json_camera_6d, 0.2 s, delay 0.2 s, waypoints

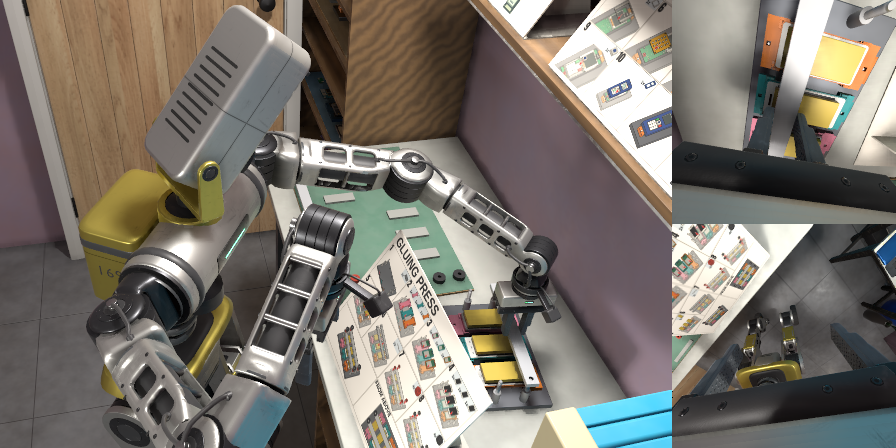R -25 167 1008, -5 75 66, -31 62 -72, 110. L 368 216 1488, -5 75 66, -99 3 -12, 25. Base. Camera 1211, 5 -75 -66
{"right": {"position": [-0.025, 0.167, 1.008], "rotation": [0.949, 0.243, -0.200, -0.310, 0.616, -0.724], "gripper": 0.110}, "left": {"position": [0.368, 0.216, 1.488], "rotation": [0.108, 0.661, -0.743, -0.993, 0.031, -0.116], "gripper": 0.025}, "base": [0.000, 0.000, 0.000]}

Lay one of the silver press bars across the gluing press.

{"right": {"position": [-0.025, 0.168, 1.008], "rotation": [0.949, 0.243, -0.200, -0.310, 0.616, -0.724], "gripper": 0.110}, "left": {"position": [0.367, 0.233, 1.503], "rotation": [0.108, 0.661, -0.743, -0.993, 0.031, -0.117], "gripper": 0.017}, "base": [0.000, 0.000, 0.000]}
